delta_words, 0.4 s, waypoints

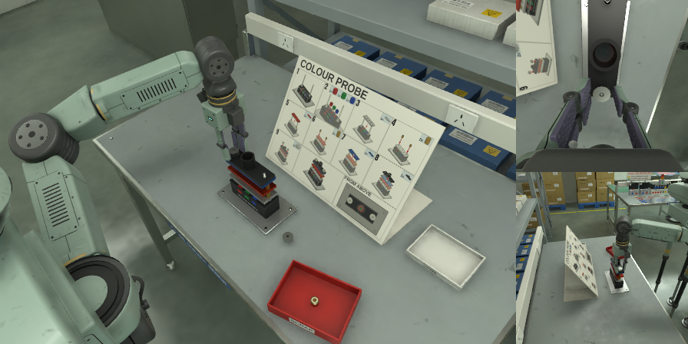R -137 662 725, 0 100 0, -71 0 -70, 34. Base. Camera 820, -8 72 69, 99 11 0

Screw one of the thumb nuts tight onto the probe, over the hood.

R right 0 ccw 6 B500500500
